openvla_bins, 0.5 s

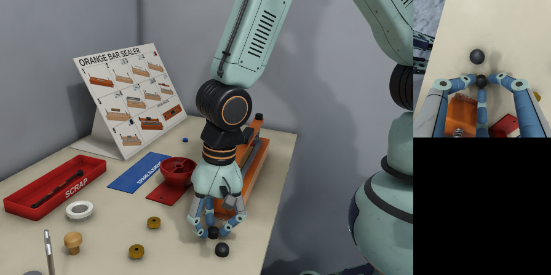R 12 175 665, -6 92 39, -94 -18 28, 28, tips 0 -22 146, 19 11 146, -19 11 147. Base. Camera 437, 7 -92 -38

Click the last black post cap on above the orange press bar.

128 129 128 128 128 128 36 128 131 128 125 126 128 131 126 128 128 128 128
